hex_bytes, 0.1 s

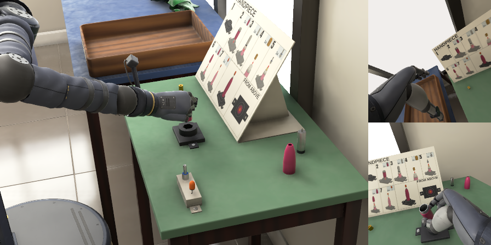R -37 729 1324, 22 64 74, 97 -14 -17, 14, tips 16 25 124, 15 63 125, 6 45 62, -10 43 56, -22 41 51. L -123 489 1672, 0 100 0, -92 0 -39, 96, tips 15 12 123, 21 -106 124, 4 -106 125, -13 -107 122, -28 -104 102. Base. Camera 822, -3 51 86, 100 6 0

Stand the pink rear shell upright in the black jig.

7DA8148007D58748AEFFF800800800800800800800800800800800800800800800800800800800800800000800800800800800800800800800800800800800800800800800800
